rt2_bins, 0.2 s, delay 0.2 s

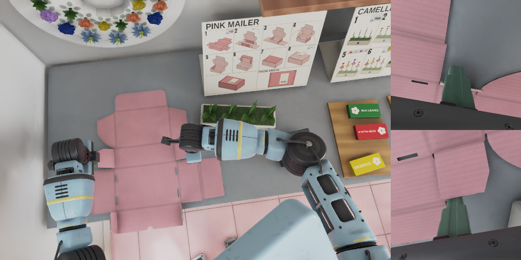R 543 -80 49, 0 -1 -100, 95 -32 0, 0. L 658 255 54, 0 0 -100, 95 -33 0, 0. Base. Camera 369 -1 1015, 24 -12 -96, -43 -90 0

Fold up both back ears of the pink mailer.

0 133 144 125 128 128 128 254 122 112 127 128 128 128 254 128 128 128
